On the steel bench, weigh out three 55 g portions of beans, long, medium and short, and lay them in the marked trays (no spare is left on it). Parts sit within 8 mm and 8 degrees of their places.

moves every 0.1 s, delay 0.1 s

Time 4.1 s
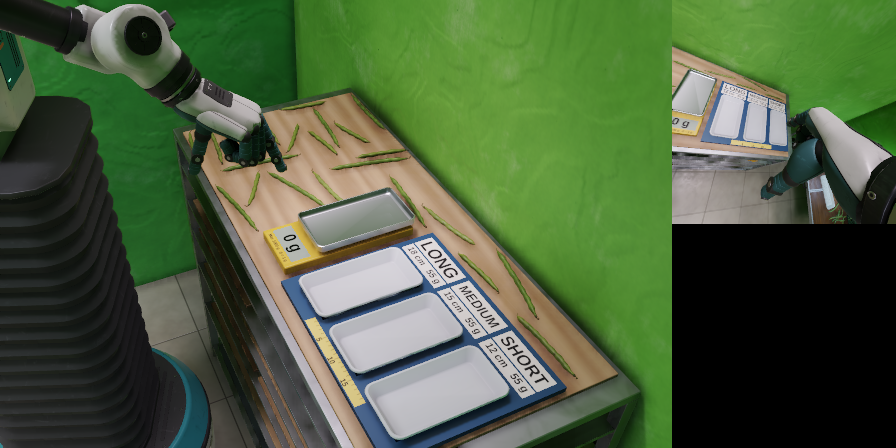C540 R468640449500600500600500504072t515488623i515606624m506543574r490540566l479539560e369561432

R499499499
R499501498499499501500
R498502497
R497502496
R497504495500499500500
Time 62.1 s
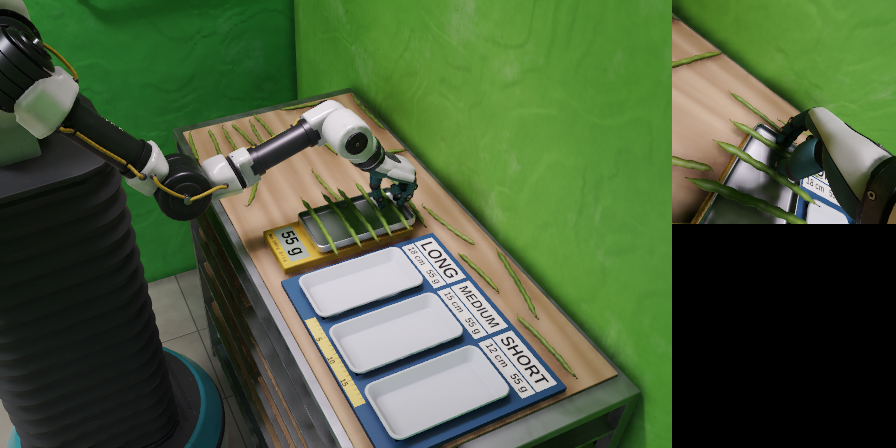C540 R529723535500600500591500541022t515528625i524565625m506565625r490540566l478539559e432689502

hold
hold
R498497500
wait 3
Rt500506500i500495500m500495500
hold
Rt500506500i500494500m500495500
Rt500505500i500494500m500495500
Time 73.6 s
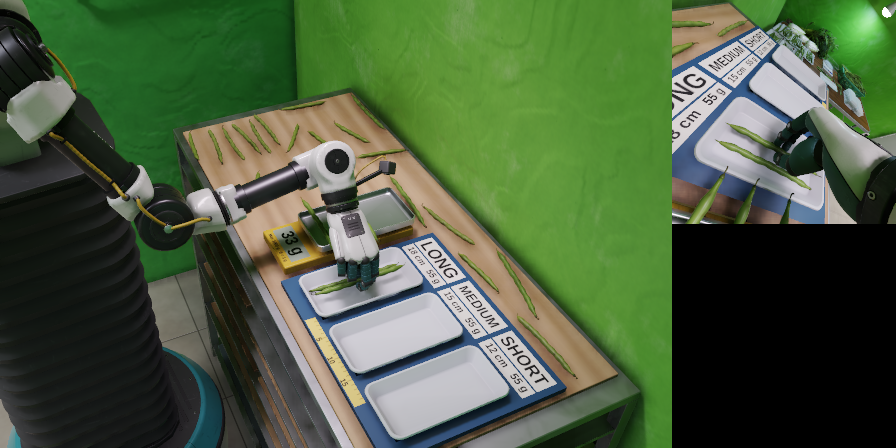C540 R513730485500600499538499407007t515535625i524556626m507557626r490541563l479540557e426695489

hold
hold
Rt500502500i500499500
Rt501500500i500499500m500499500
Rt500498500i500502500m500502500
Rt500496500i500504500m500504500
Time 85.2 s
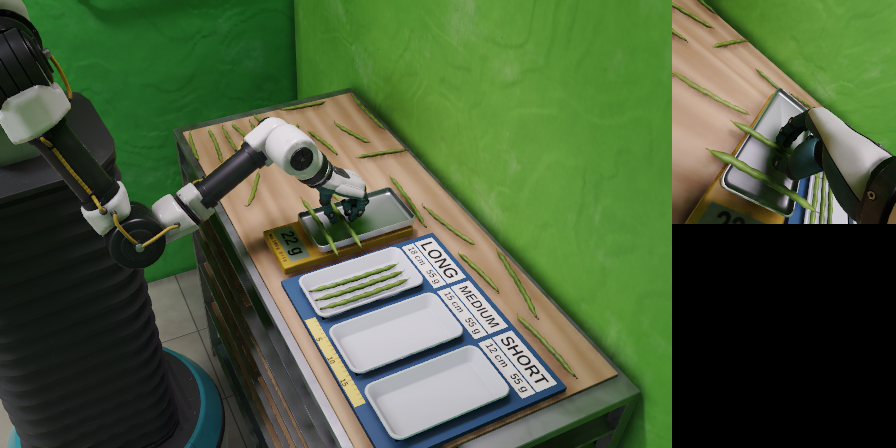C540 R504723523500600500590500543018t515530625i524563625m506564626r490540566l478539560e413701484

Rt500505500i500495500m500494500
Rt500505500i500495500m500495500
Rt500500499
Rt500503498i500499499m500499498r500500499l501500499
Rr500500498l501500498
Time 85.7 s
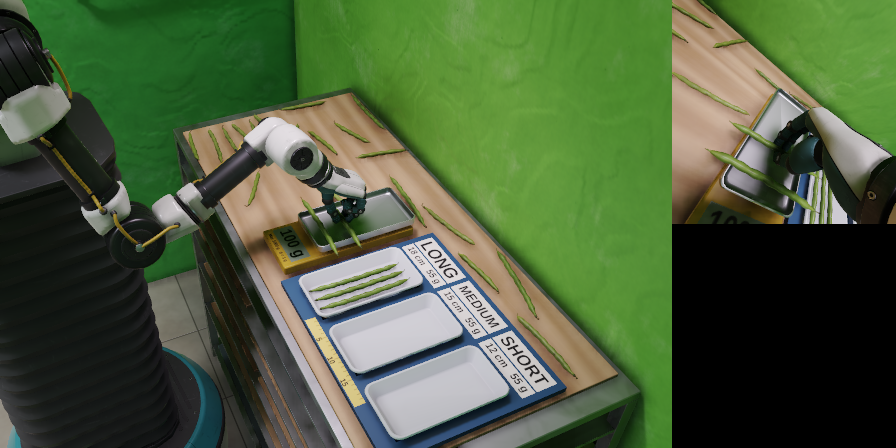C540 R504723523500600500590500543007t515535625i524557626m506557626r490540566l478539560e413701484

R499492499500503500500m500500499r500500497
R499481496500509500500l500501498
R500477492500518499500
R500483487500527500500
R500490484500532500500
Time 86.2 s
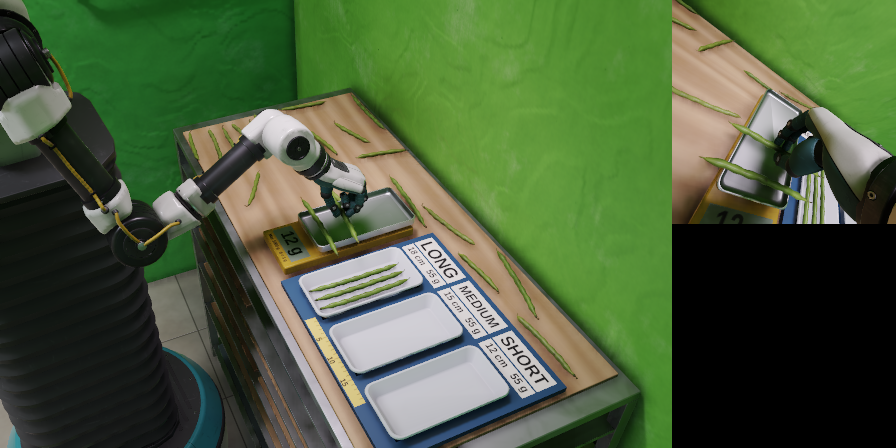C540 R504718521500600500595500530007t515536624i524558625m506558625r491540563l479540557e413701486

R500495483500534500500
R501497483499535500500
R501497483499535500500
R501497483500535500500
R500498483500535500500
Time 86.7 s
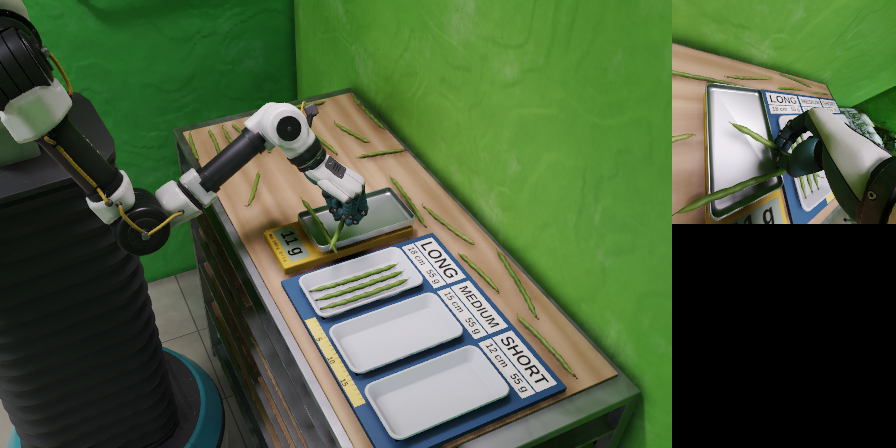C540 R505715511500600501592500462007t515536624i524558625m506558625r491540563l479540557e415701495

R500499482499534501500
R501501483499533501500
R501504484500532500500
R500509487500528500500
R499515490499520500500
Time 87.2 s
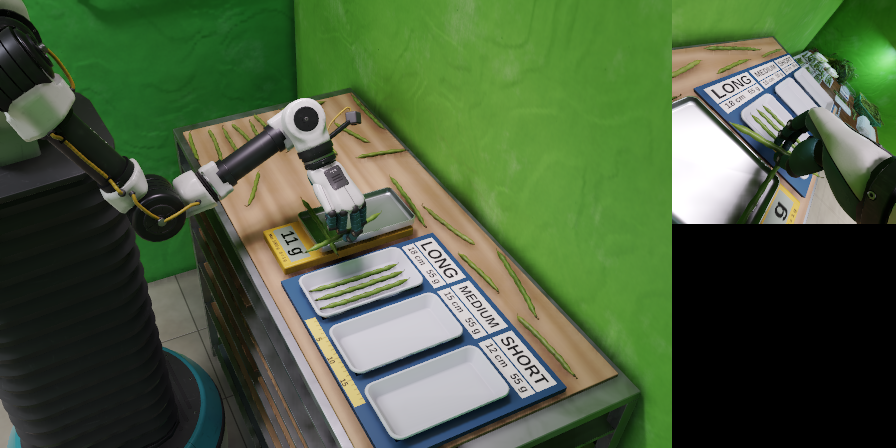C540 R506716502500600501558501418007t515536624i524558625m506558625r491540563l479540557e420697498

R499521495499510500500
R499518499
R498508501
hold
Rt501503500i499498500r499500499
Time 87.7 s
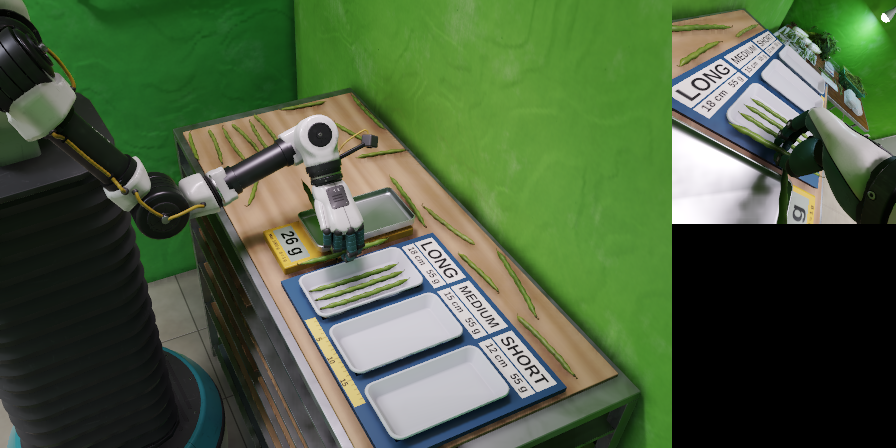C540 R506725499500600500541500409007t515536624i524558625m506558625r491540563l479540557e421697499

hold
hold
R504500490500501500500
R509501480500502500500
R511502475500503500500
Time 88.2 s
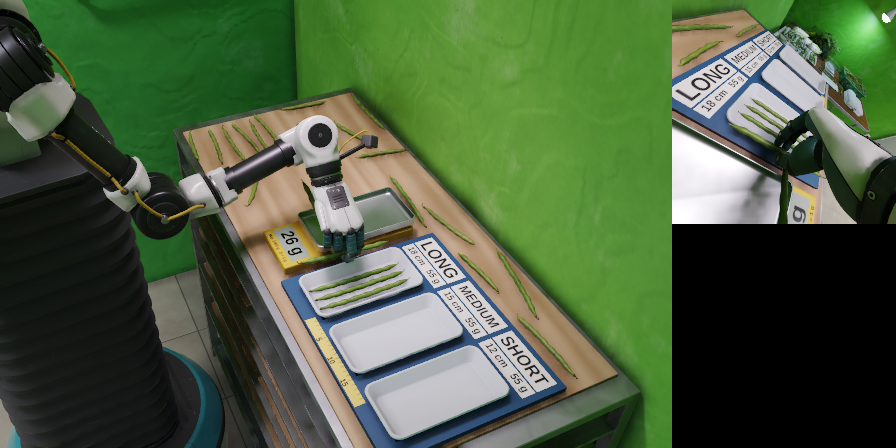C540 R507725498500600500541500409007t515536625i524558626m506558625r490540563l479540557e422696498

R510504476
R506507484500502499500
R501509493
R499505499500500500500
hold
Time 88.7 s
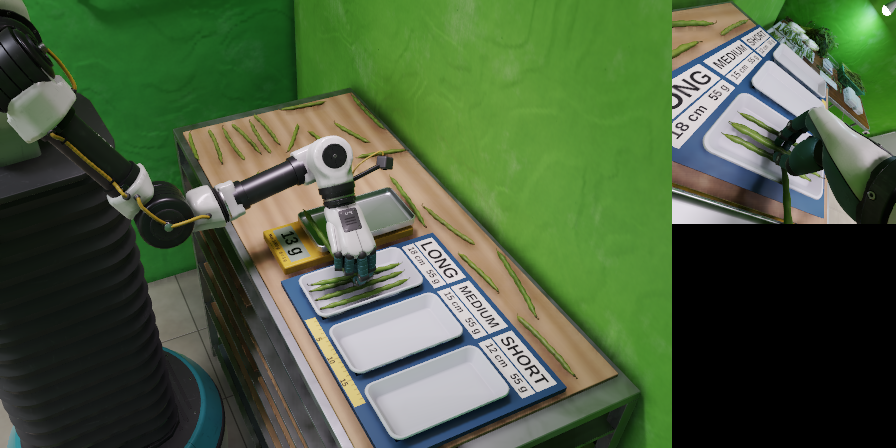C540 R512729488500600500537500407007t515536625i524558626m506558625r490540563l479540557e425695491

R499498501
hold
hold
hold
Rt501502499i500499499
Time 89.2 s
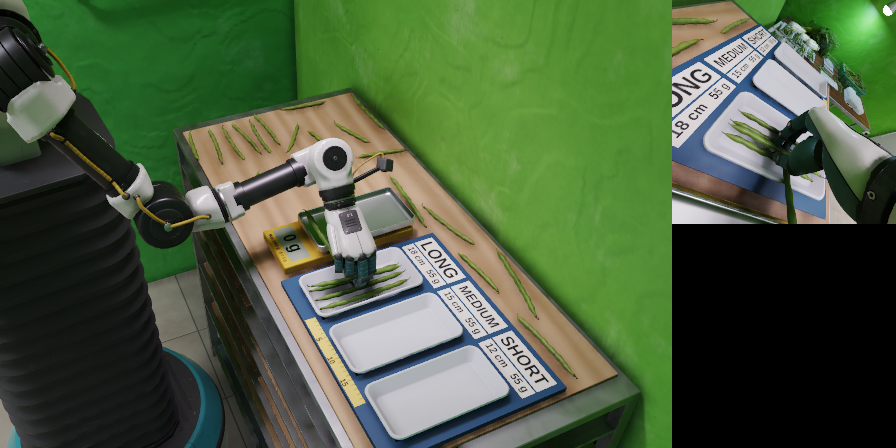C540 R512730488500600500537500407007t515536625i524558626m506558625r490540563l479540557e425695491

Rt500501500i500499500m500499500
Rt500499500i500501500m500501500
Rt500497500i500503500m500503500
hold
Ri500503500
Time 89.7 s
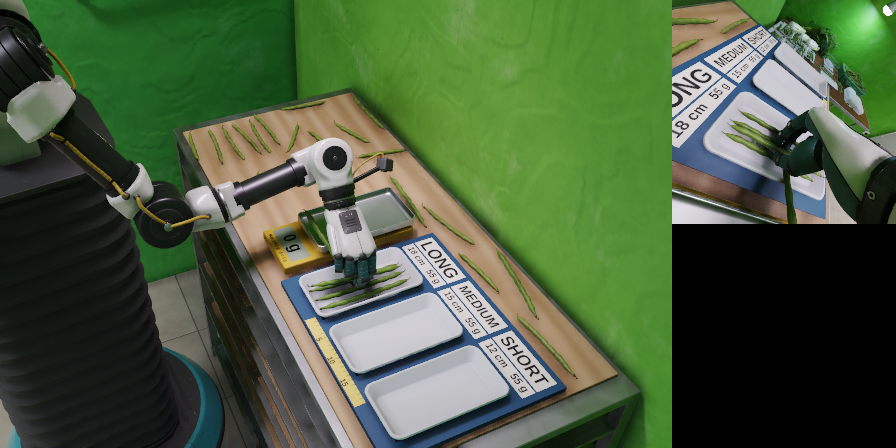C540 R512730488500600500537500407011t515534625i524560626m507560625r490540563l479540557e425695491

R498496501i500501500r500500502l500500501
R498483502500497500500
R496471504500493500500r500500502l500500502
R493471510501484500500r500500502
R489478517501475500500i500499500
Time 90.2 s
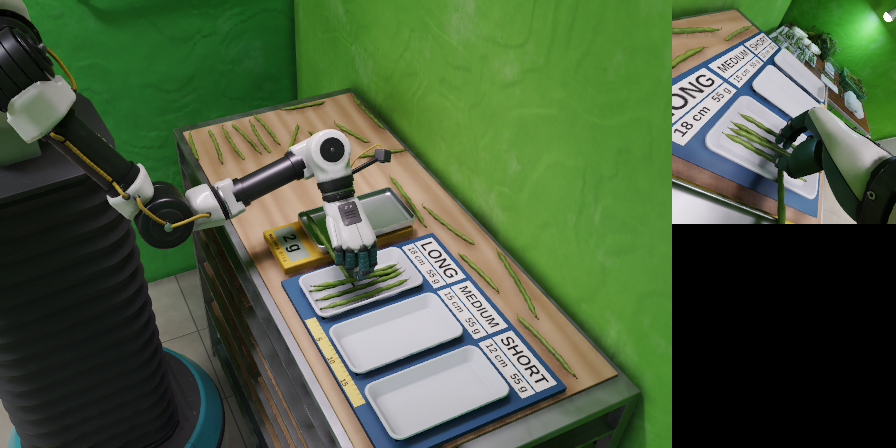C540 R511724489500600500542500409014t515533624i524561626m507561625r490540564l478540558e425695490

R486484520501470500500l501499501
R486488520501469501500
R487491520501468501500
R488492520501469501500
R488493520501469501500
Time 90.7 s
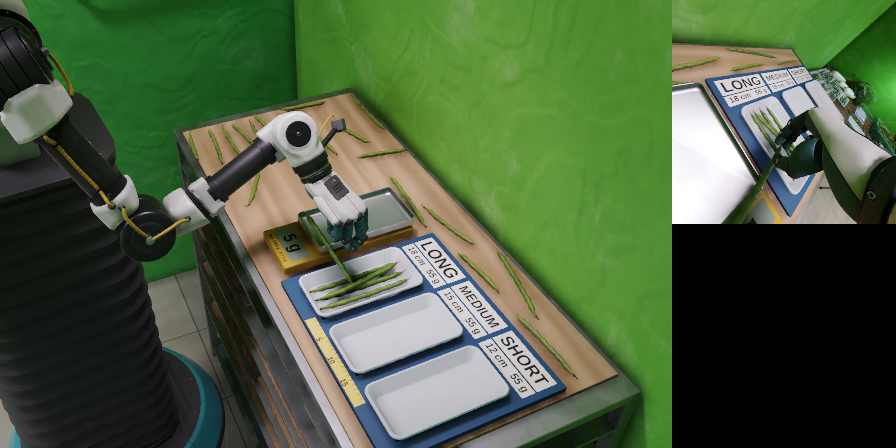C540 R505716499498600501582502443013t515533624i524560626m507561625r490540566l479539560e416700486

R487493521501469501500
R487494521500469501500
R488494521500469501500
R488495520500470502500
R488496519500472502500
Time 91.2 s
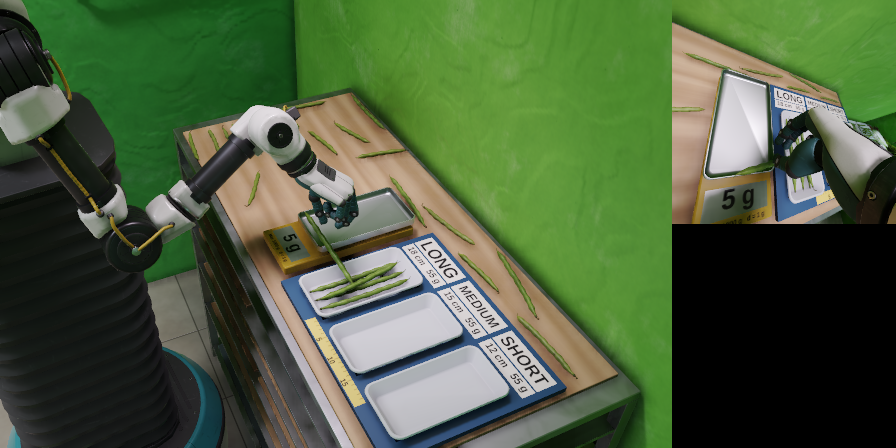C540 R498713510495600500600505498013t515533624i524560626m507561625r490540566l479539560e412702482

R489499517500475501500
R491504514500479501500
R494511509500486501500
R497515505501493500500
R498510502
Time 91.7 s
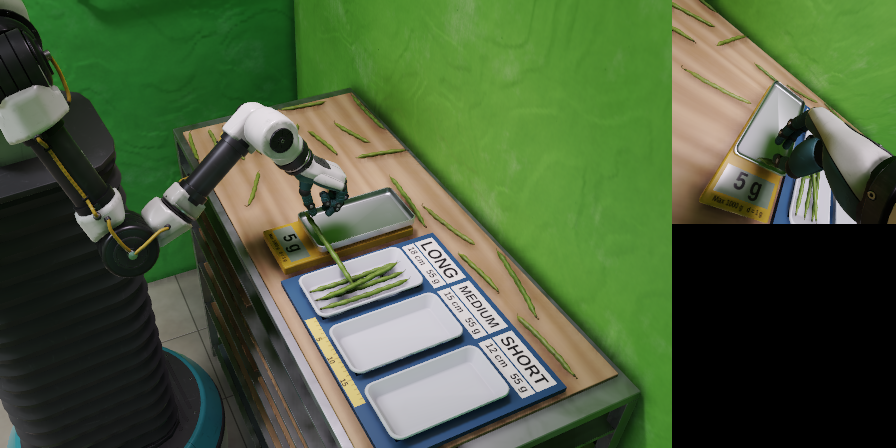C540 R494715517494600497592507539013t515533624i524560626m507561625r490540566l479539560e411702479

R499502501
hold
hold
hold
R502495491503498496500t500496500i500505500m500504500
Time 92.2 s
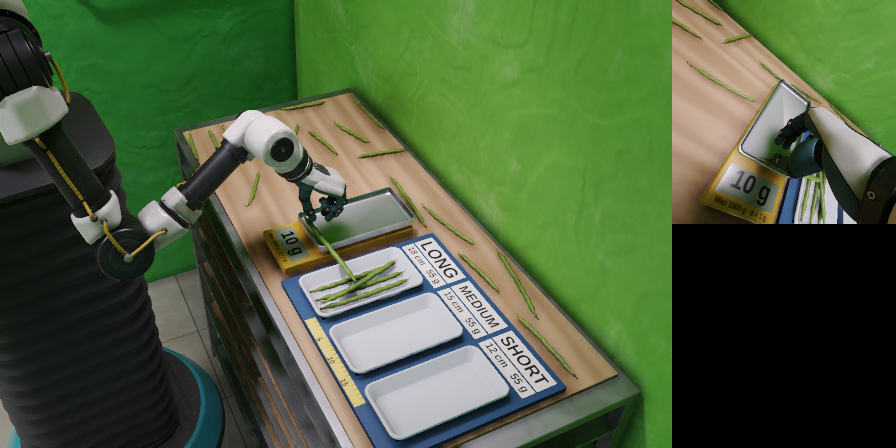C540 R493718518494600498591507541013t515533624i524560626m507561625r490540566l479539560e409702478

R504491481507495491500
R504492474511494488500
R504495473513493488500
R504497473513492488500
R505499475513492488500
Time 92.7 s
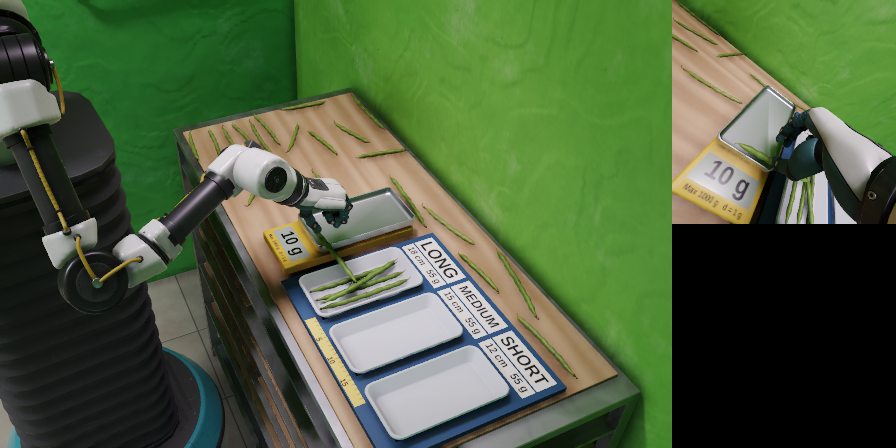C540 R497716507511598514586484549021t515529624i524565626m507565625r490540566l479539560e407692447

R504502480511493491500
R503507488508495494500
R502508494504497496500
hold
hold
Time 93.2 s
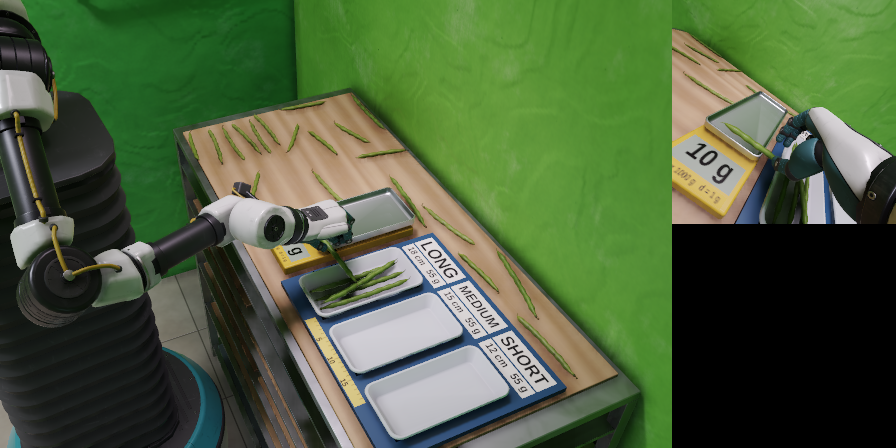C540 R499719499521593529577466553022t515529624i524565626m507565625r490540566l479539560e406673425

hold
hold
R500499501
R501500502
hold
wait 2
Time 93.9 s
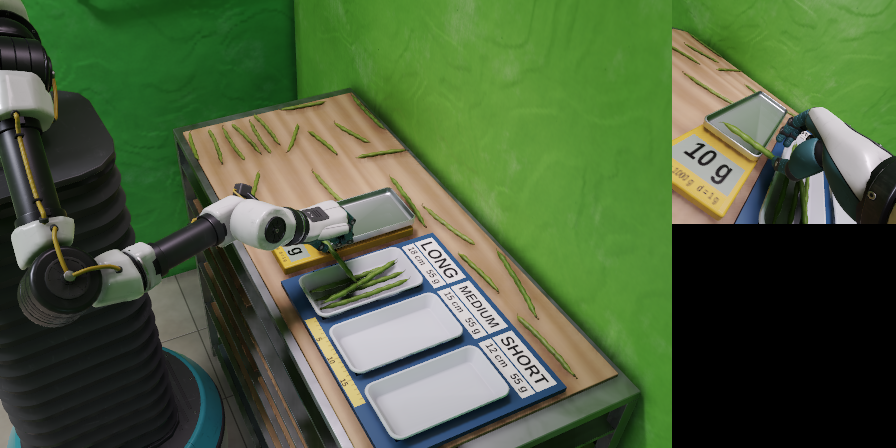C540 R499719499521593530577466553022t515529624i524565626m507565625r490540566l479539560e406674426

R500506501500501500500
R500512502
R500513502501501500500
R500510502
R500505501
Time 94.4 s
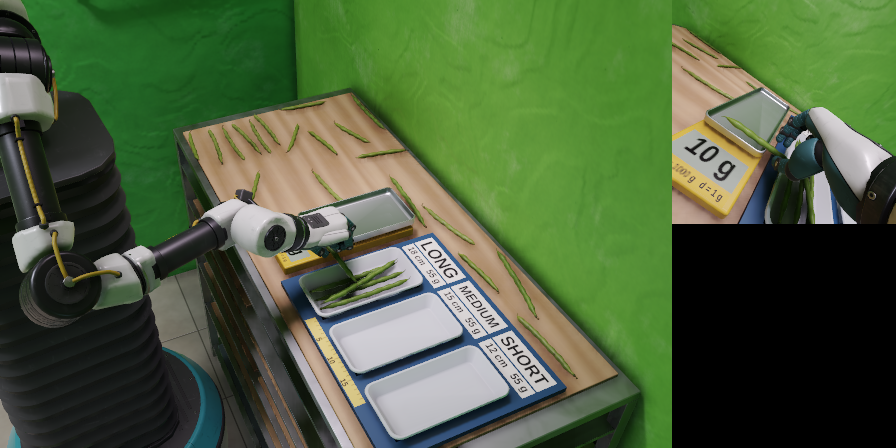C540 R499724499521593530578465552022t515529624i524565626m507565625r490540566l479539560e403680430

hold
hold
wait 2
Rt500506500i500494500m500495500
hold
Rt500506500i500494500m500495500
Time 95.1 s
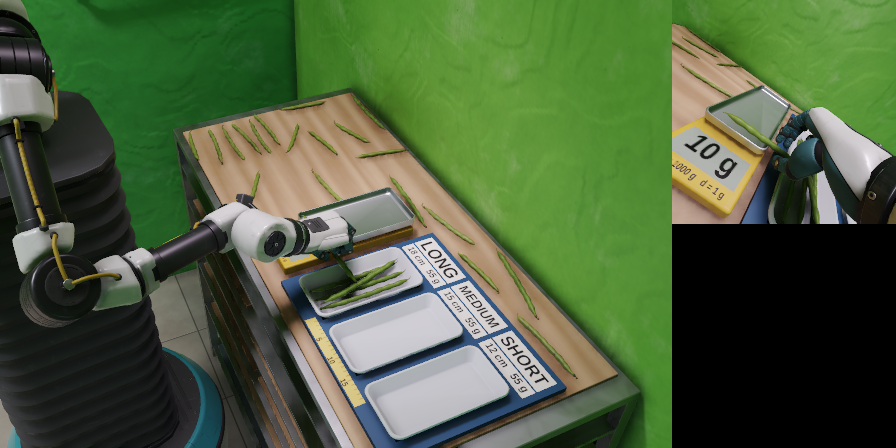C540 R500725499521593530578465552013t515533625i524561626m507561625r490540566l479539560e403680430

Rt500505500i500494500m500495500
Rt500504500i500494500m500495500
Rt500501500i500498500m500494500
Rt500503499i499497499m500499499
Rt500505499r500500498l500500499
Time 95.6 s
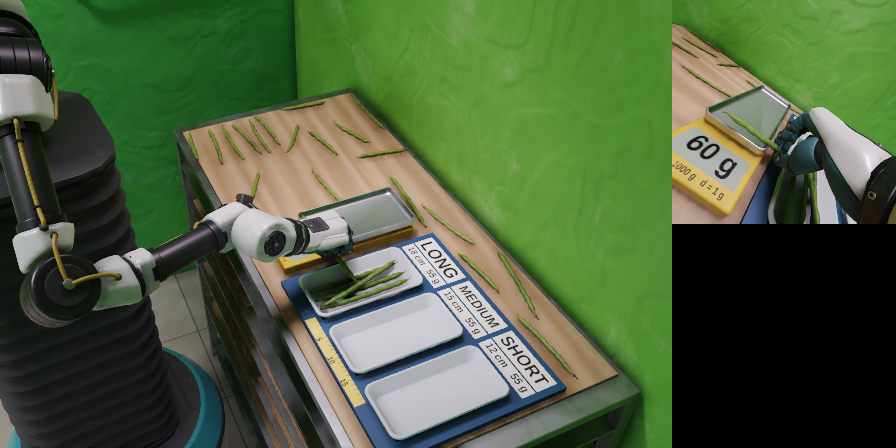C540 R500725499521593530578465552007t515534625i524557626m507556626r490540566l479539560e403680430

R500493504498501501500i499497499l500500498
R501483508496501504500r500500497
R503480513492502507500m499498499r500501498l500500498
R504486519489503510500
R504492524486504513500
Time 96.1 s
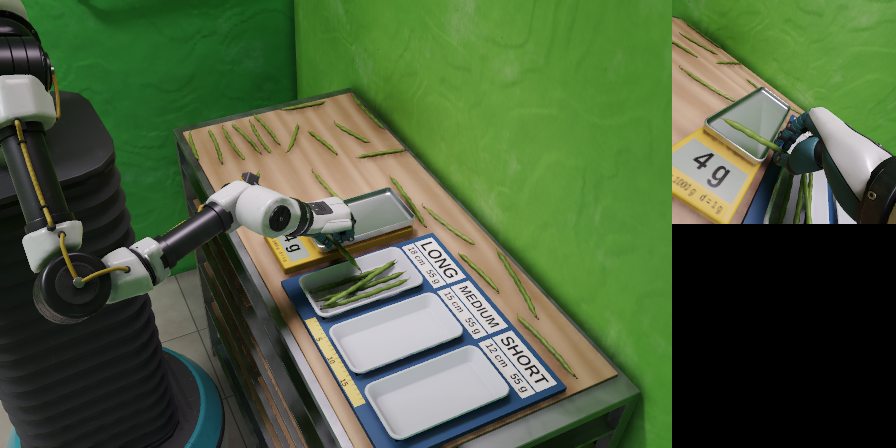C540 R500719503515597522582476552007t515535625i524557626m506558625r490541563l478539557e406681433

R505495527485504515500
R505497528484503516500
R505499528484502516500
R504501524486502515500
R502505517490502511500
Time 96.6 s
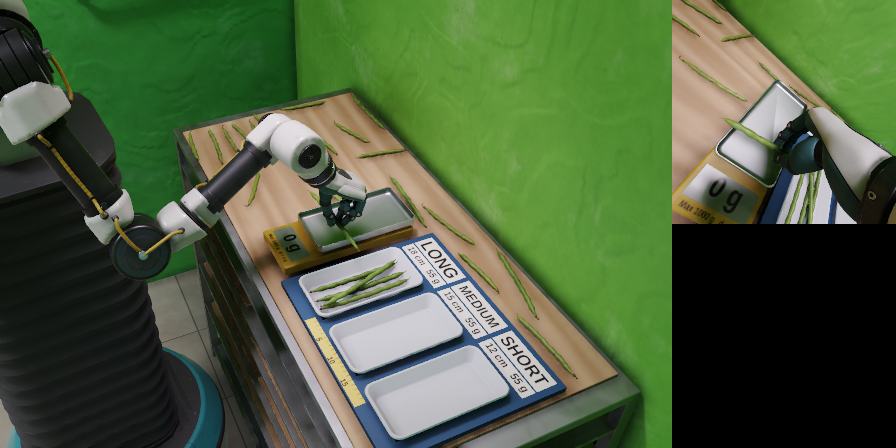C540 R502718516488599495586513549007t515535625i524557626m506558625r490541563l478539557e418697473

R500508510494501506500
R498506504497500502500
hold
hold
hold
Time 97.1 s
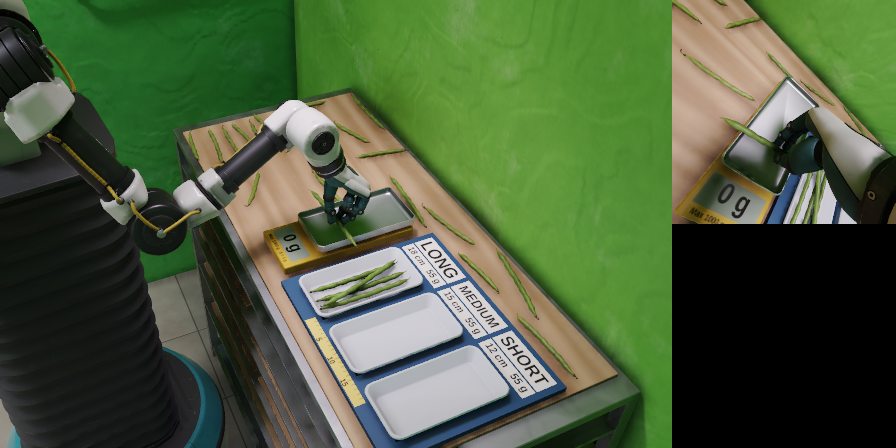C540 R502721519480597487585524546007t515535625i524557626m506558625r490541563l478539557e422697488

hold
hold
R499498500
R498498499
hold
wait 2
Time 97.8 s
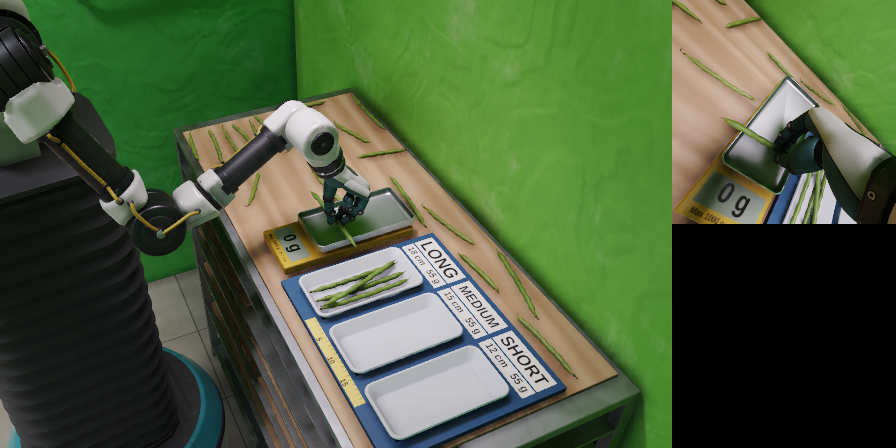C540 R502721519480597487585524546007t515535625i524557626m506558625r490541563l478539557e422697488

R499499501499503500500
R500501501498505500500
R499503501499504499500
R499504500500502499500
R499502500500501500500
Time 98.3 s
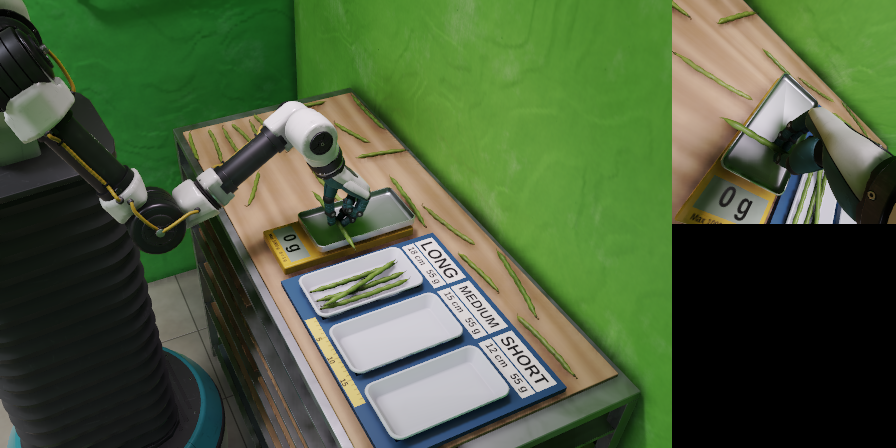C540 R502722519480597487588524542007t515535625i524557626m506558625r490541563l478539557e422697489

R499499500
hold
hold
Rt501502499i500499499m500499500
Rt500501500i500499500m500499500
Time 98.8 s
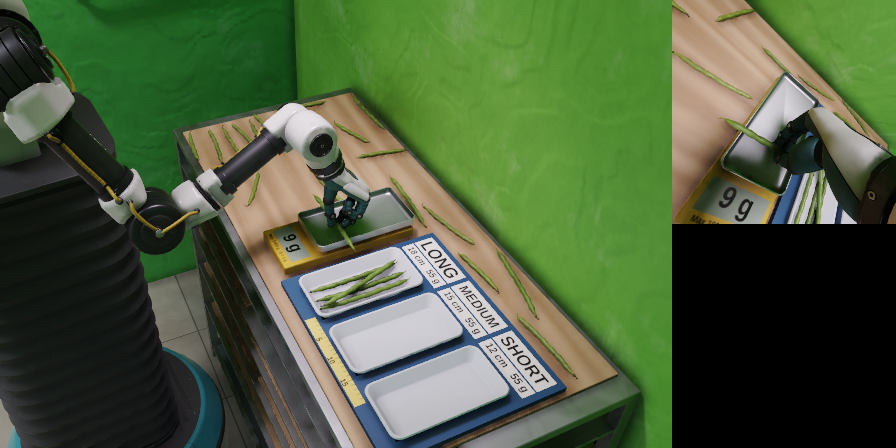C540 R502723519479597487588524541007t515535625i524557626m506557625r490541563l478539557e421697489

Rt500498500i500502500m500502500
Rt500496500i500504500m500505500
Rt500494500i500507500m500507500r500500501l500500501
Rt500497500i500505500m500503500r500500502l500500502
Rt500499499i500502499
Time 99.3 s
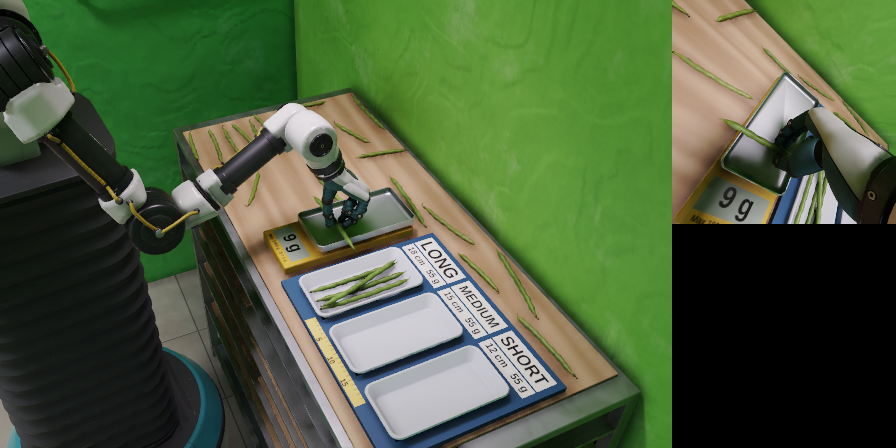C540 R502723519479597487588524541018t515530625i524562626m506563625r490541563l478539557e421697489

Rt500501499r500500502
R500493498500503499500i500499500l501500501
R502482493500509498500r500499501
R504478484501517497500
R507482476502526495500
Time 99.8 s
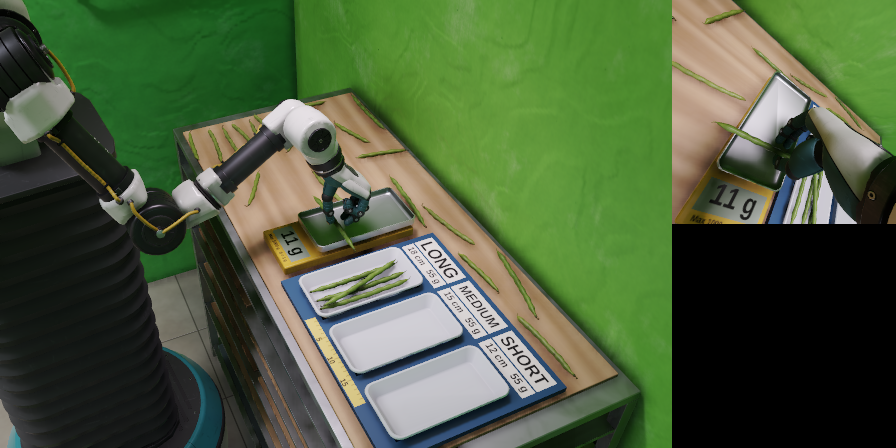C540 R503719517480597489592522533017t515531624i524562626m506563625r490540566l479539559e422697489

R509490470502531494500
R509493469501533494500
R509495470500533494500
R509496471499533493500
R509499472498533493500
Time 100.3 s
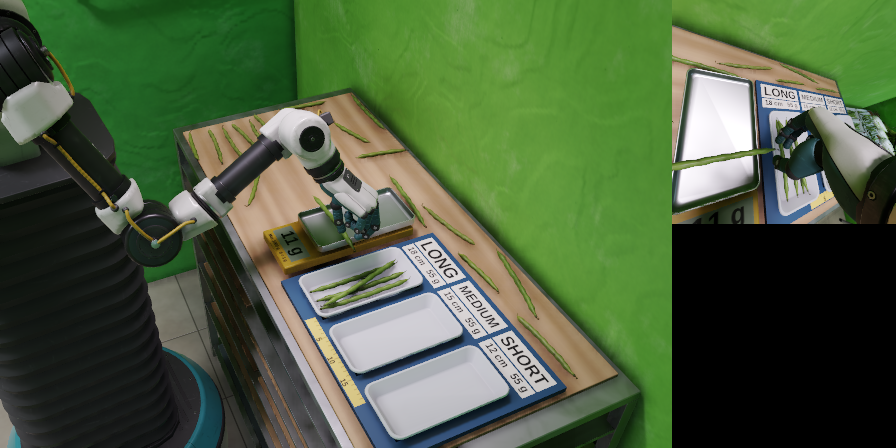C540 R509715499490599502595510470017t515531624i524562626m506563625r490540566l479539559e422697480

R508501472498532494500
R508505474497529495500
R507511478497526496500
R505517486498518497500
R501521494499508498500
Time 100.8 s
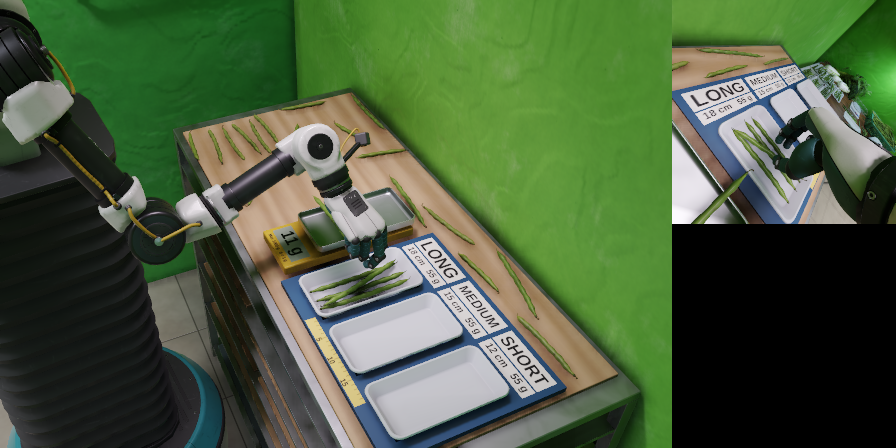C540 R514720487500600501569501428017t515531624i524562626m506563625r490540566l479539559e424696481

R499517499499502499500
R498508500
R499500500500500500500
hold
hold
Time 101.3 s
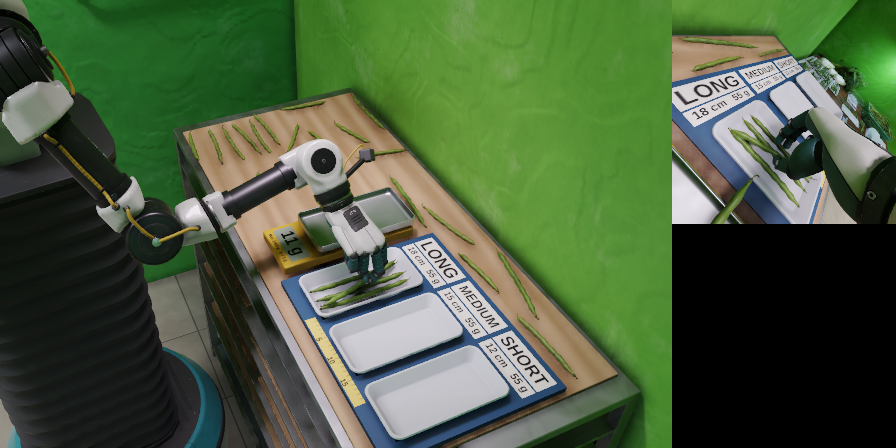C540 R514725486500600500568500427017t515531624i524562626m506563625r490540566l479539559e422697482

hold
R499504501
R499510500
R499511500
R499508500
R499504501
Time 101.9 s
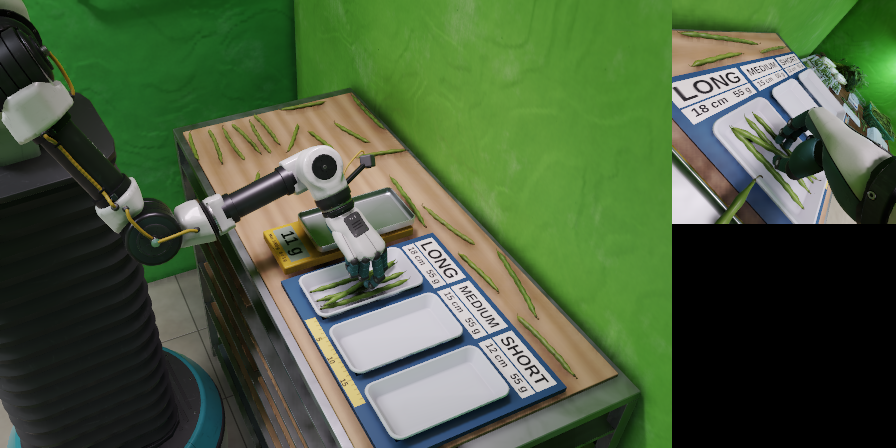C540 R515729486500600500568500427017t515531624i524562626m506563625r490540566l479539559e421697482

hold
hold
hold
Rt500505500i500494500m500495500
hold
Rt500505500i500493500m500495500
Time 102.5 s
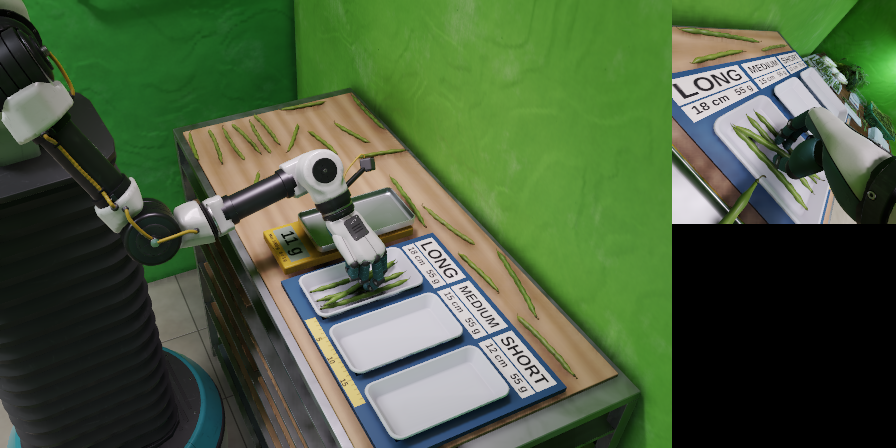C540 R515730486500600500568500427012t515533624i524559626m506560625r490540566l479539559e421697482

Rt500504500i500493500m500495500
Rt501500500i500493499m500495500
Rt501501500i500497499m500499500
Rt501505499i499497499m500500499r500500499l500500499
Ri499498499r500501498l500500498
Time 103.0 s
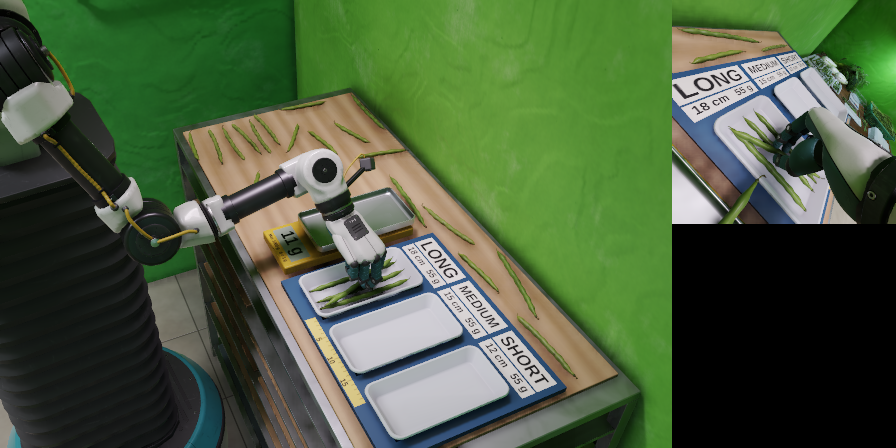C540 R515730486500600500568500427006t515534625i524554626m506556626r490540566l479539559e421697482

R498495501500502500500
R498489502500506500500r500501498
R498487503500510499500
R498491504500514499500
R497496505500516500500
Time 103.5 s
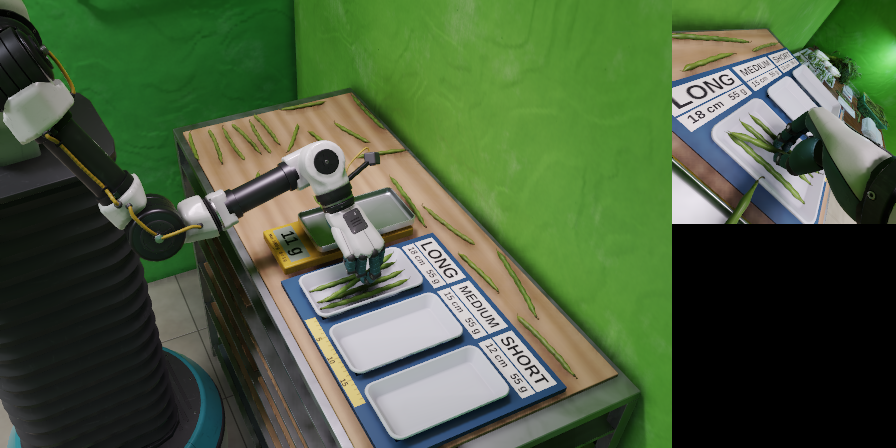C540 R514727487501600500560500420005t515535625i524554626m506556625r490541563l479539557e423697484

R497498504500515500500
R498499503500510500500
hold
hold
hold
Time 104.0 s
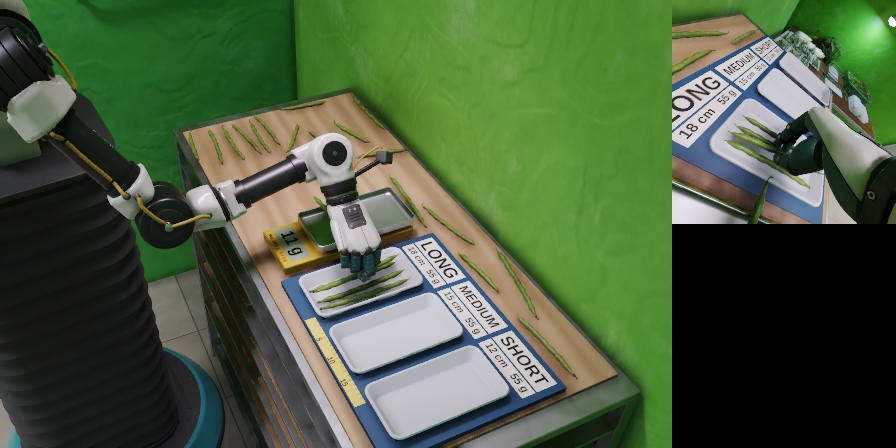C540 R514727488501600500544500410005t515535625i524554626m506556625r490541563l479539557e426695490

R498499500500506499500
R499502501500511499500
R499505501500510500500
R499507500500506500500
R499504500
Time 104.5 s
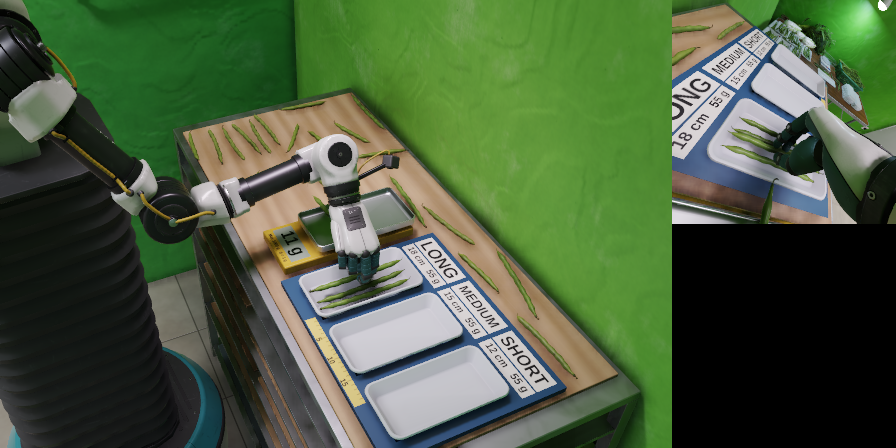C540 R514729488501600500532500405005t515535625i524554626m506556625r490541563l479539557e427694492

hold
hold
Rt500503499i500498500l500500499
Rt500501500i500499500l500500499
Rt500499500i500501500m500501500l500500501
Rt500497500i500504500m500504500l500500501
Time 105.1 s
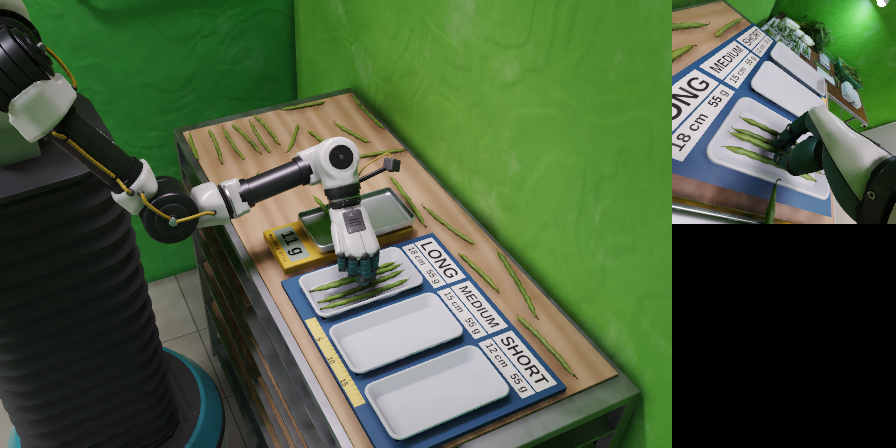C540 R514730488502600500531500405006t514534625i525554627m506556625r490541563l478539557e427694492

Rt500495500i501509501m500506500
Rt500497500i500509500m500504500r500500502l501500501
Ri499504499
Rt501501499l501500502
Rr500499501l500500501
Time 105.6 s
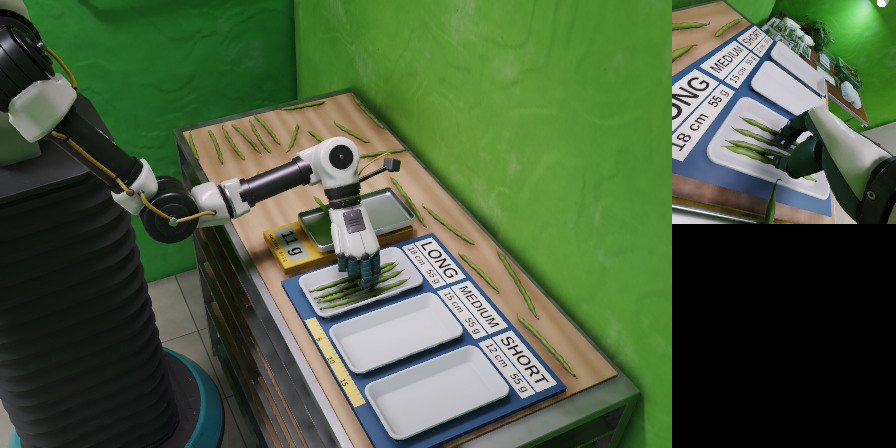C540 R514730488502600500531500405017t514531625i524563626m506562625r490541564l479539558e427694492

Rr500499501
R498496501
R498483503500497500500
R497470506500492500500
R494470512500482500500
R491478518500473500500
